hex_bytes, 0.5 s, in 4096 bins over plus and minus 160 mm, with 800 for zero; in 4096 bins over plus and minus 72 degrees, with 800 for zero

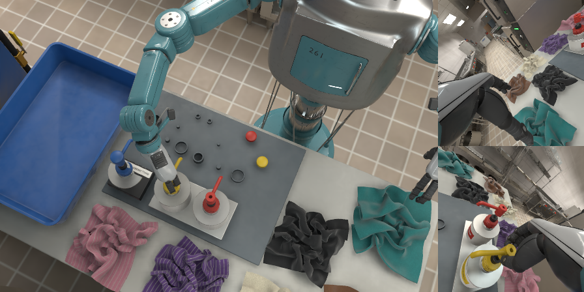R -136 1086 342, 0 100 -2, 45 -1 -89, 19, tips 15 29 124, 24 63 125, 6 64 125. L 502 954 306, 0 100 0, 43 0 90, 96, tips 15 12 123, 21 -106 124, 4 -106 125. Base. Camera 2198, 0 93 37, 100 0 0

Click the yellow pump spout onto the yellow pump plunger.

7FA7FB71C800800800F51800800800800800800800800800800800800800800800000800800800800800800800800800800800800
